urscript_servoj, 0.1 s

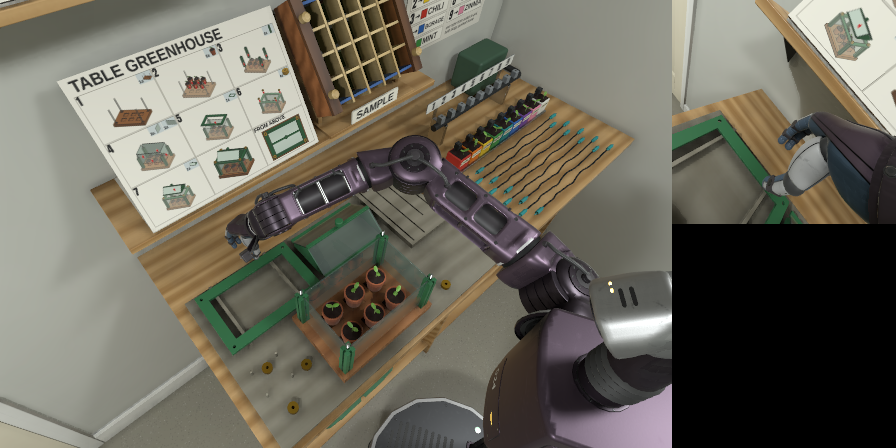R joints 107 28 -123 74 75 -54 72, 657 -164 176, 0 1 -100, 96 -28 0, 45, tips 13 10 105, 20 68 106, 5 68 105, -9 34 55, -18 33 50. Torso joints 698. Base. Camera 314 242 926, 19 -57 -80, -94 -33 2
servoj([1.8659, 0.4859, -2.1389, 1.2954, 1.3134, -0.9437, 1.2631])
rq_move(112)
set_thumb([0.013, 0.010, 0.105])
set_index([0.020, 0.068, 0.106])
set_middle([0.005, 0.068, 0.105])
set_ring([-0.009, 0.034, 0.055])
set_little([-0.018, 0.033, 0.050])
set_torso([0.698])
set_base([0.000, 0.000, 0.0000])

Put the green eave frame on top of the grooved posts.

servoj([1.7594, 0.3904, -2.1444, 1.0970, 1.2954, -0.9644, 1.3497])
rq_move(113)
set_ring([-0.009, 0.033, 0.055])
set_little([-0.017, 0.033, 0.050])
set_base([0.000, 0.000, -0.0001])
